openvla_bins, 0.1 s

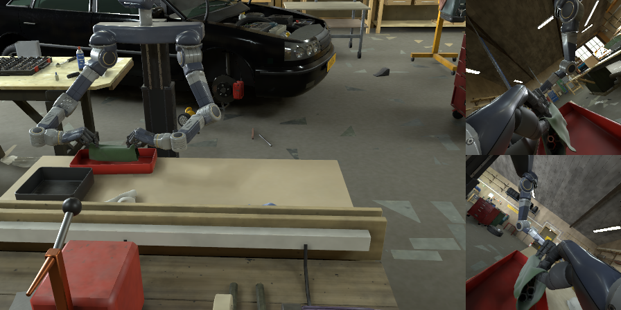R -605 -45 2012, 72 57 40, 68 -70 -21, 0, tips 14 38 125, 21 50 125, 7 49 126, -10 43 56, -22 42 51. L -453 -46 2015, -76 49 42, 61 76 22, 0, tips 14 -33 124, 23 -44 124, 6 -45 125, -10 -43 56, -22 -41 51. Base. Camera 1744, -1 -90 -43

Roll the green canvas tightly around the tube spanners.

128 128 128 128 128 128 0 128 128 128 128 128 128 128 128 128 128 128 128 128 128 128 128 128 128 128 128 128 0 128 128 128 128 128 128 128 128 128 128 128 128 128 128 128 128 128 128
